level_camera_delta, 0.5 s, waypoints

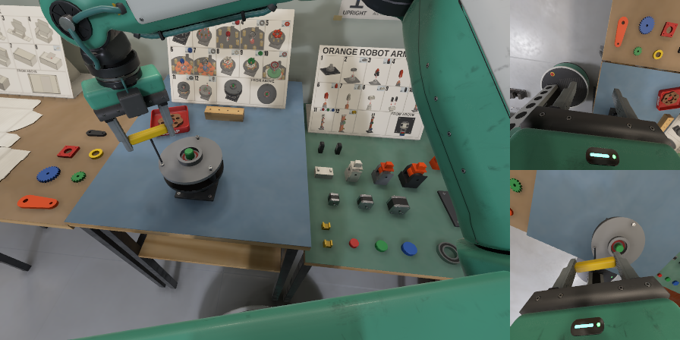R -205 296 331, 0 100 1, 85 -1 52, 71. L -439 250 213, 0 100 0, 13 0 99, 70. Base. Camera 486, 0 77 64, 100 0 0

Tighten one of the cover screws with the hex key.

R499500498500366499490 L500500500 B500500500
